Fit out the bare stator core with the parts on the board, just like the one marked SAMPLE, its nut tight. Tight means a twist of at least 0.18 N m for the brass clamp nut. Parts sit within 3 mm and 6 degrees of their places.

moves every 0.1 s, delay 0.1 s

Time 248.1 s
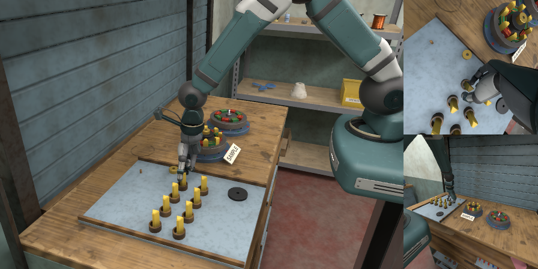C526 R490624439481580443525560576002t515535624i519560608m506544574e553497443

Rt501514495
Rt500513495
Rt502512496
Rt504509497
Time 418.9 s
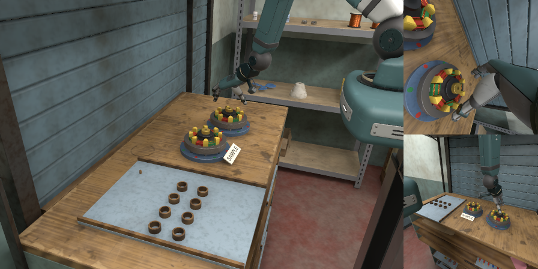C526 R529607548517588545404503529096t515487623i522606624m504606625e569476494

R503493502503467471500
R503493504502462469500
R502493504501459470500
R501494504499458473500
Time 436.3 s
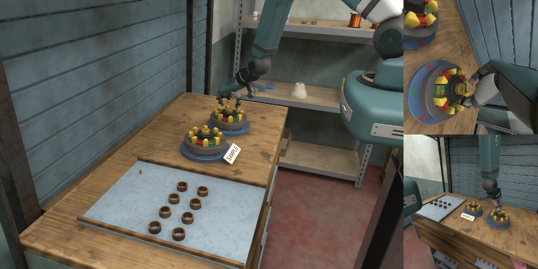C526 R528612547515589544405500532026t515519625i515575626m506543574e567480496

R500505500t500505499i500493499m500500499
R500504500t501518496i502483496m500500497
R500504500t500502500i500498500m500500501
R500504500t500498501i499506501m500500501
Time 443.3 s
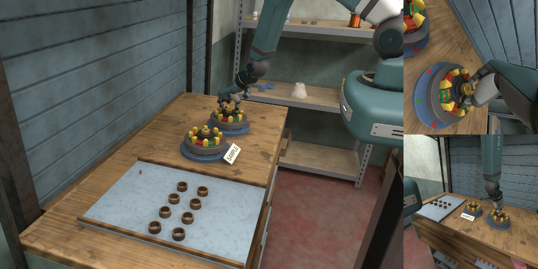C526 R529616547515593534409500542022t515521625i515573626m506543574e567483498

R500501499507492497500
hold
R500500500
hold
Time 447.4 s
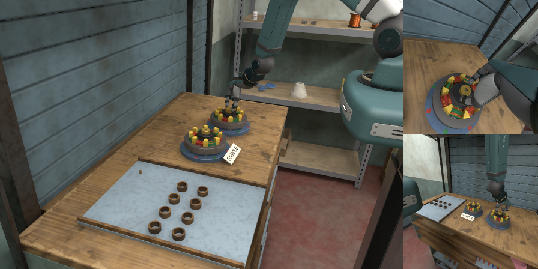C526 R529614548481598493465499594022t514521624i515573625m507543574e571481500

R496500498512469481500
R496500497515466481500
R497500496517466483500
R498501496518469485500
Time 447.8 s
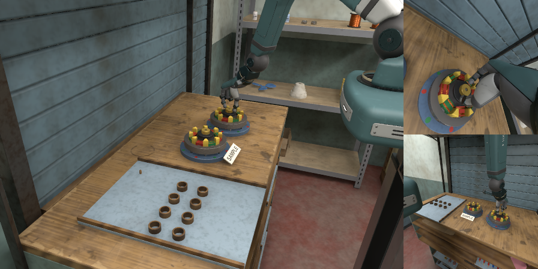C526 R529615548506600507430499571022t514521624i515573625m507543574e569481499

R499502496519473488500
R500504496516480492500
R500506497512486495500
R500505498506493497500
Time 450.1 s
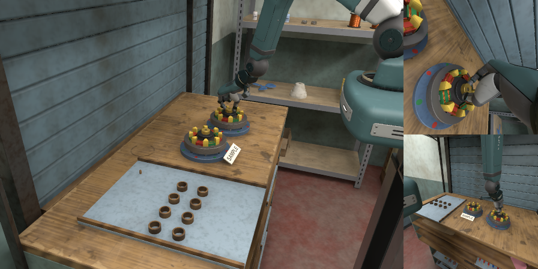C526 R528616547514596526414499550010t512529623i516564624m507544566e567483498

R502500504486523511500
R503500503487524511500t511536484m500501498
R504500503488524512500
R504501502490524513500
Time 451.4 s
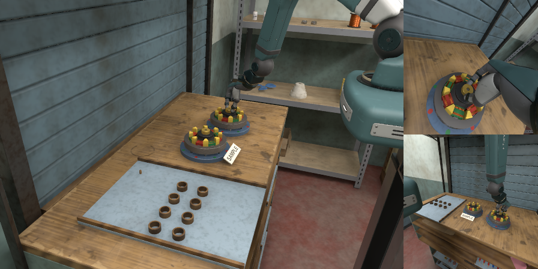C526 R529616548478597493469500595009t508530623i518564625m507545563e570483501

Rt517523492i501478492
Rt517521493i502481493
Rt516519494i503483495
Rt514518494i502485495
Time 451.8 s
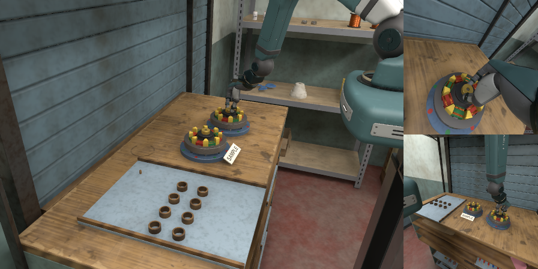C526 R529616548478597493469500595011t512529623i515565625m507545563e570483501

Rt513517495
R501501501t511516495i501485495
Rt511515496i501486496
Rt509511497i501490497
Rt503504499i500496499
Rt500499500i500501500
Rt500497500i500503500
Rt500495500i500505500
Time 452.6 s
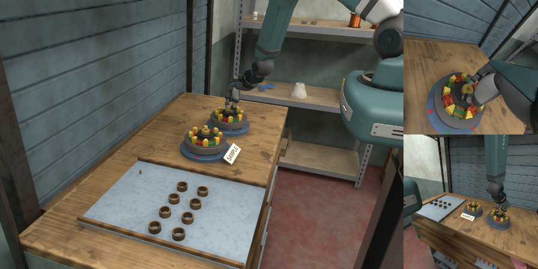C526 R529616548478597493469500595013t512527623i515566625m507545563e570483501

Rt502493501i500506500m500499505
Rt503493501m500498507
Rt503493501i500502500m499499509
Rt503494501
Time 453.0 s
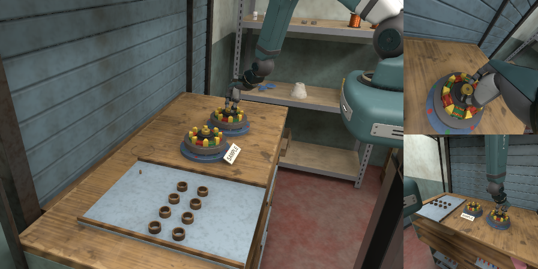C526 R529616548477597493469500595020t514523624i515572625m507543567e570483501

Rt501498501m500501505
Rt500502500m500500502
Rt499503500m500500502
Rm500500501
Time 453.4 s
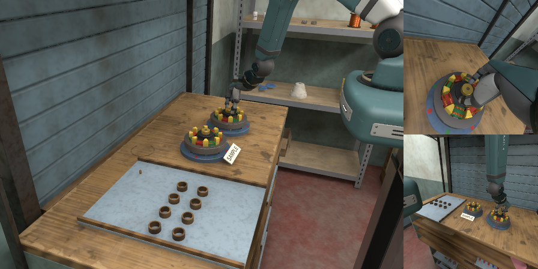C526 R529616548478597493469500595024t516519625i515573625m506543573e570483501

R500500500500499499500
R499499500502493495500
R498499500504486490500
R497499499508477485500
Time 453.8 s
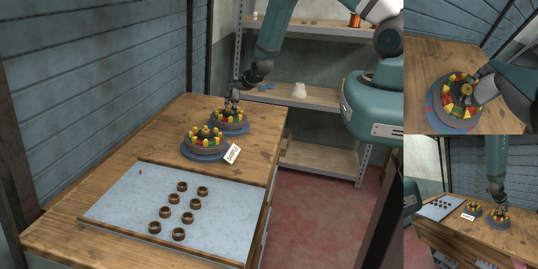C526 R529616548483598493463500593022t515521624i515573625m506543574e570483501

R496500498511471482500
R496500497514468482500
R497500497516467483500
R498501496519468485500
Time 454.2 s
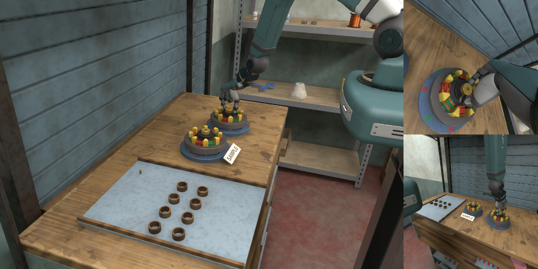C526 R529616548508599510427499569022t515521625i515573625m506543574e569482499

R499501495520471487500
R499501496517478490500
R500501497512485494500
R500501499507492497500
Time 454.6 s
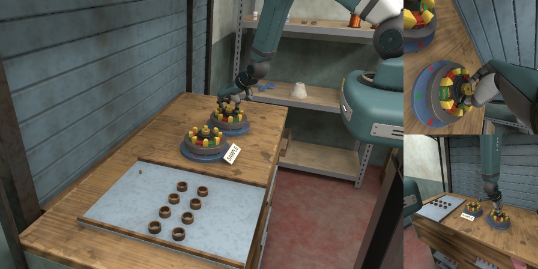C526 R528616547515592537408500539022t515521625i515573625m506543574e566483498

hold
hold
hold
Rt500505500i500496500
hold
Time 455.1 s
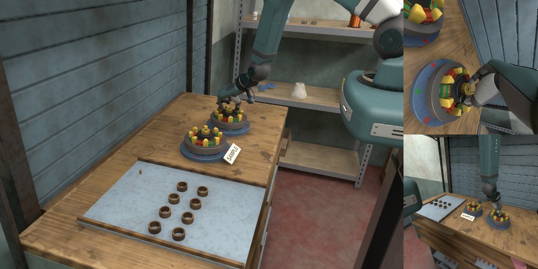C526 R528616547515589544405500532022t515521625i515573625m506543574e566484498

Rt500505500
Rt500501499i500501500
Rt501515496i502486497m500500499
Rt503529490i504472491m500500497
Rt504540484i506463484
Rm500500497
Rm500500497
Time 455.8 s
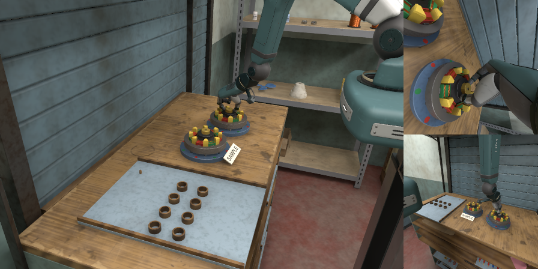C526 R528616547515589544405500532018t515524624i515571625m506543571e566484498

Rm500500497
R499500501497503502500m500500497
R499499501493509504500m500500497
R500499503489514506500
R500499503486517507500t507537483i506466484m500500497
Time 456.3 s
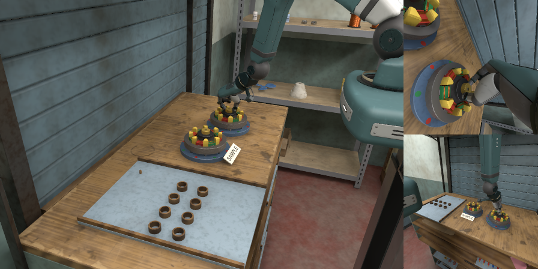C526 R528616547515591538407500538010t513529624i516565624m507543567e566483498

R501499503486519508500
R502499504487521509500
R503500504488521510500t512538483i505467485m500501498
R504500504489522510500
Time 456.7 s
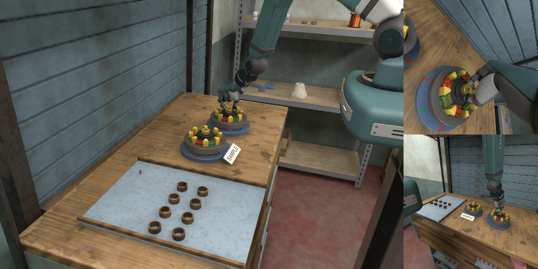C526 R528616547511598515421499561010t507529623i517563624m507543565e568482498

R505500503489522511500t516538483
R504500501490522512500
R503500500492520512500t517536483m500501499
R503501500494518511500
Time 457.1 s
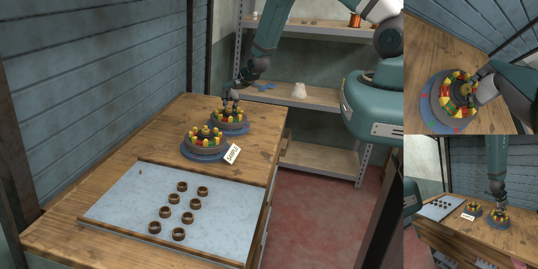C526 R529616548497600498444500583007t505532622i517563624m507544563e570482500

R502501499495513508500t521535484i505468484
hold
R501500499
Rt524533485
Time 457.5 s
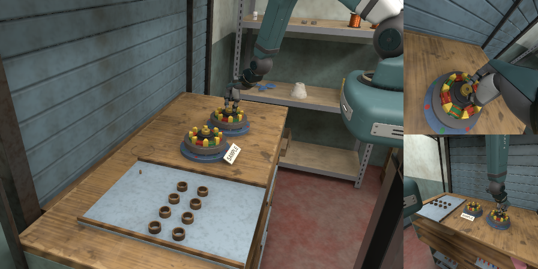C526 R529616548484599493461500592005t503534621i517563624m507545562e570483500

hold
Rt525528488i504474488
Rt525524491i503478491
Rt523520493i502482493
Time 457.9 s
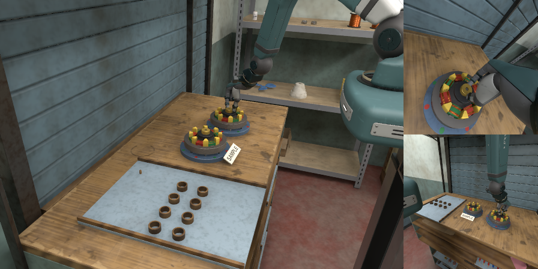C526 R529616548485599493461500592006t504533622i515564624m507545562e570483500

Rt521518494i502483494
Rt519516495i500483494
Rt518515496i502485496
Rt518514496i502486496
Rt518514497
Rt518513497i502487496
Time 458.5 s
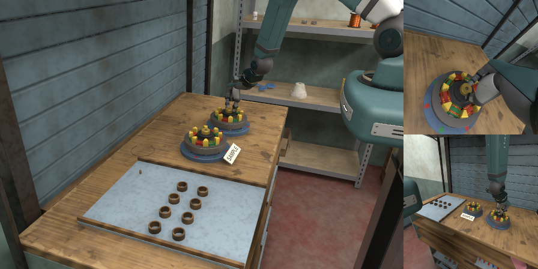C526 R529616548485599493461500592008t506532622i515565625m507545562e570483500

Rt509507499i500493498
Rt500500499i499500500
Rt500498500i500502500
Rt501496500i500504500
Rt505490501i500507500m500499503
Rt510490502i500508500m500499506
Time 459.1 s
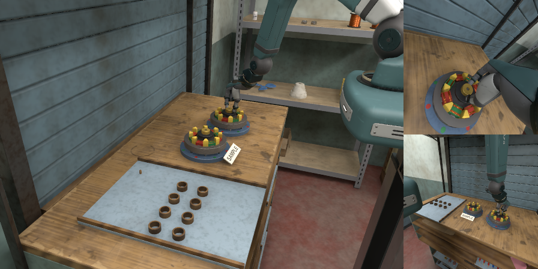C526 R529616548485599493461500592013t504529622i515568625m507545562e570483500

Rt511490502i500504500
Rt507496501i500500501m500500506
Rt504499501i500498500m500500506
Rt501502500
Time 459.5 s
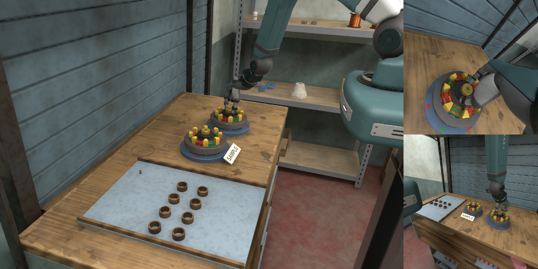C526 R529616548485599493461500592024t515519624i515573626m507544569e570483500

Rm500499503
Rt500501500m500500502
hold
R499500500502495497500
R498500500505487492500
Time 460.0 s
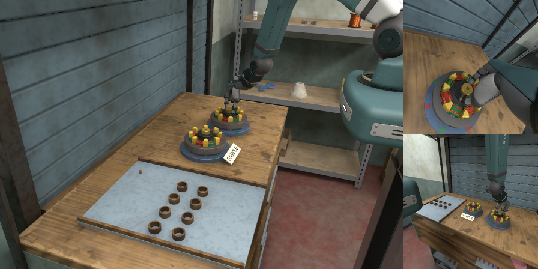C526 R529616548485599493460500592022t515521624i515572625m507544574e570483500

R497500499509477486500
R496500497513468482500
R497500496518463481500
R497501495522463482500
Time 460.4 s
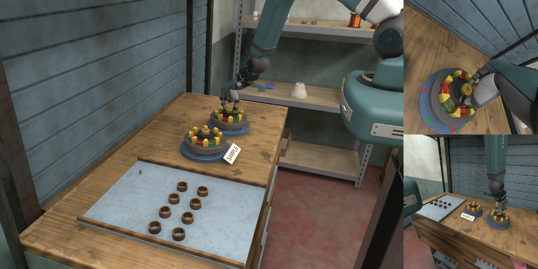C526 R529616548507599508429499571023t515520624i515573625m507544574e569482499

R498501495521468485500
R499501496518476490500
R500501497512486494500
R500501499506494498500
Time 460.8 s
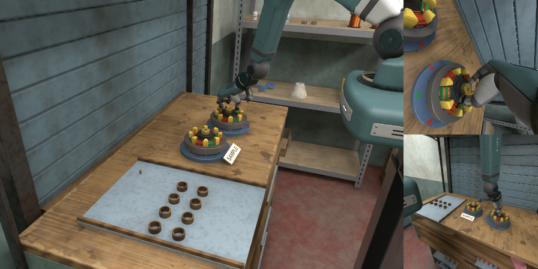C526 R528616547515590541406500535023t515521624i515572625m507544574e566483498

hold
R500500500500500500500
hold
Rt500505500i500496500
hold
Ri500496500
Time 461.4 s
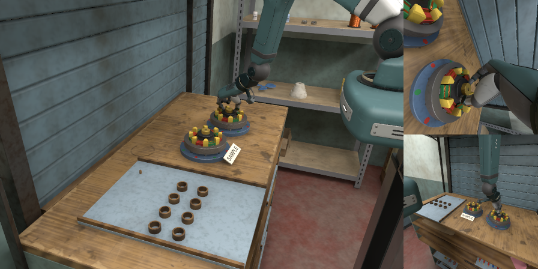C526 R528616547515589544405500532022t515521624i515572625m507544574e566484498

Rt500501500i500501500
Rt501515497i502486497m500500499
Rt502529491i504473491m500500497
Rt503532489i505470489
Rt503533488i505469488m500500497
Ri504468488m500500497
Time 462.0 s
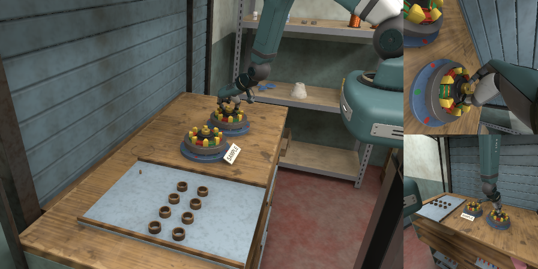C526 R528616548515589544406500533019t516523625i517570626m507544571e566484498

Rt502534487i501467486m500500497
R500503495496502500500i496467486m500500497
R499503496491507502500t502531487i496466485m500500497
R500500501488513504500t506531487i503465485m500500497
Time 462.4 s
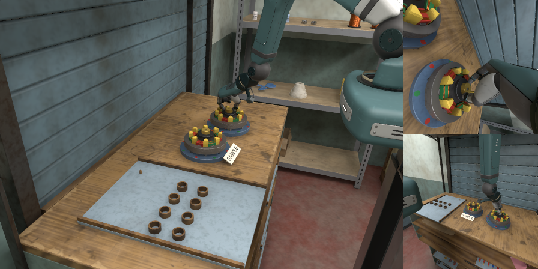C526 R528616547515590541407499536013t512529623i517570626m507544568e566484498

R501499503486517506500t508532486i504465484m500500497
R502499504486519507500t510533486i505464484m500500497
R502500502491513505500t511534484i504464483m500501498
Rt512535485m500501498
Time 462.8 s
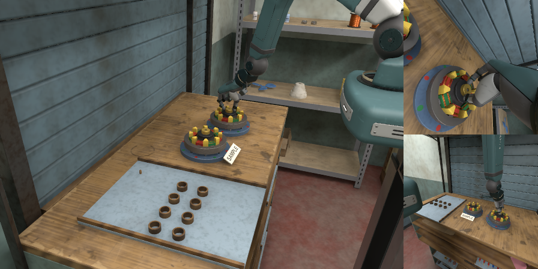C526 R528616548512597520418499557013t508528623i518568625m507544564e567482498

R499500500500500500500t511536484i504468484
Rt512537484i505467484
Rt513538484i505468485
hold
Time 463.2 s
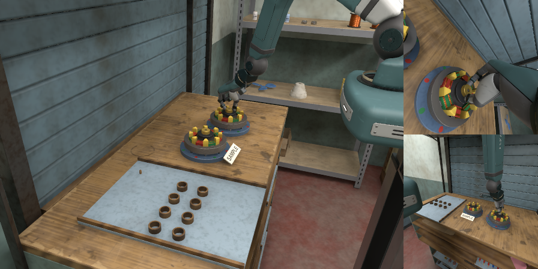C526 R528616547512597519418498558010t506528623i517562624m507545563e567483498

hold
R502498502496509505500t512535487i504471486
R503497503491518510500t505517496i501486495
R504496503487525514500t500499500i499500500
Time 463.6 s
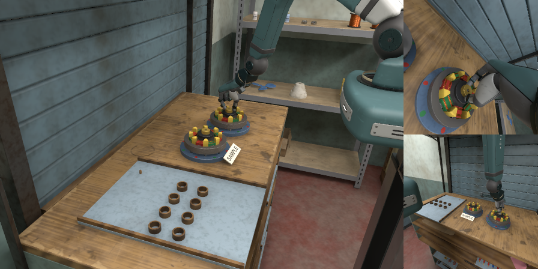C526 R528616547508599514424497565010t505528623i517562624m507545563e568482498

R506495504486529516500t502497500i500502500
R507494503487527515500t504495500i500504500
R507496503490522512500t507491501i500508500m500499504
R504499502494513506500t507493501i499510500m500498507
